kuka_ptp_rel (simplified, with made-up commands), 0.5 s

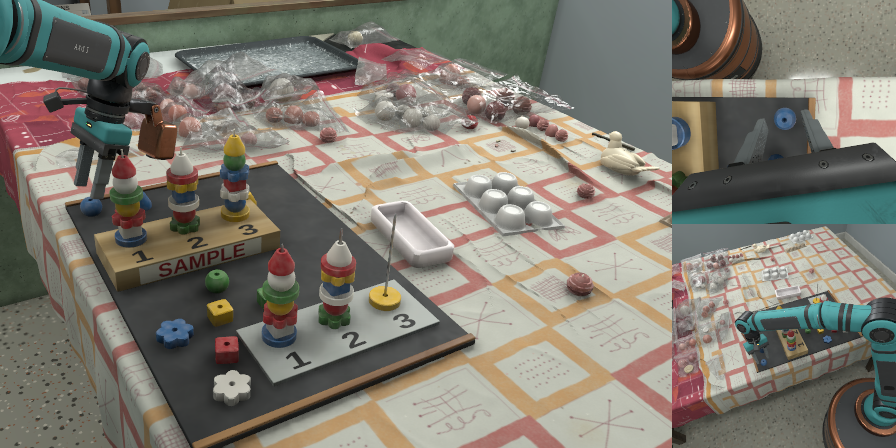R joints -63 14 99 12 82 35, 312 609 63, -31 -14 -94, -43 91 0, 48. Camera 337 -487 636, 31 80 -52, 94 -33 7

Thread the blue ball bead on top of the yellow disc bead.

PTP_REL {A1 0.05, A2 0.87, A3 1.60, A4 0.06, A5 -2.39, A6 -0.57}
